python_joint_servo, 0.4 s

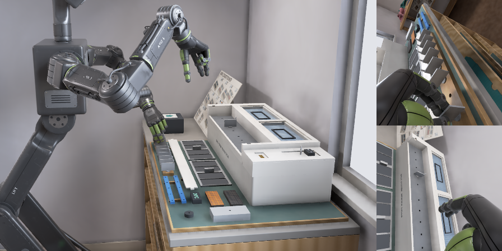R joints 78 60 -38 108 90 -91 -13, 462 -268 396, 22 -12 -97, 59 81 3, 96, tips 15 -12 123, 23 106 124, 6 106 125, -10 40 66, -22 39 59. L joints 78 64 -114 123 61 -17 -29, 382 149 59, 41 -7 -91, 0 100 -8, 4, tips 15 -38 125, 24 -57 126, 7 -57 125, -10 -40 66, -21 -39 59. Torso joints 450. Base. Camera 196 -1763 639, 15 95 -26, 99 -16 1
right.servo_j([1.370, 1.047, -0.665, 1.893, 1.574, -1.588, -0.220])
right.gripper.move(0.096)
right.move_thumb(0.015, -0.012, 0.123)
right.move_index(0.023, 0.106, 0.124)
right.move_middle(0.006, 0.106, 0.125)
right.move_ring(-0.010, 0.040, 0.066)
right.move_little(-0.022, 0.039, 0.059)
left.servo_j([1.370, 1.123, -1.997, 2.143, 1.065, -0.302, -0.507])
left.gripper.move(0.004)
left.move_thumb(0.015, -0.038, 0.125)
left.move_index(0.024, -0.057, 0.126)
left.move_middle(0.007, -0.057, 0.125)
left.move_ring(-0.010, -0.040, 0.066)
left.move_little(-0.021, -0.039, 0.059)
torso.move(0.450)
base.move(0.000, 0.000, 0.000)

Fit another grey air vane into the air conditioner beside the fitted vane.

right.move_ring(-0.010, 0.041, 0.067)
right.move_little(-0.021, 0.039, 0.059)
left.servo_j([1.351, 1.117, -1.992, 2.131, 1.047, -0.293, -0.500])
left.gripper.move(0.000)
left.move_thumb(0.016, -0.050, 0.121)
left.move_index(0.022, -0.049, 0.124)
left.move_middle(0.006, -0.051, 0.124)
left.move_ring(-0.010, -0.040, 0.065)
